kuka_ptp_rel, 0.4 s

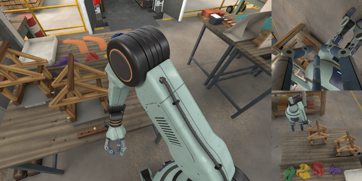R joints -26 40 119 31 50 85, 199 237 843, -61 18 -77, 0 -97 -23, 24, tips 0 -20 146, 17 10 147, -17 10 147. Torso joints 283. Base. Head -17 53. Camera 43 188 1526, 58 -18 -80, -30 -96 0

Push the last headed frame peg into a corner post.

PTP_REL {A1 -12.09, A2 -3.98, A3 -6.18, A4 -20.45, A5 -1.20, A6 32.75}
GRIP(24.2)
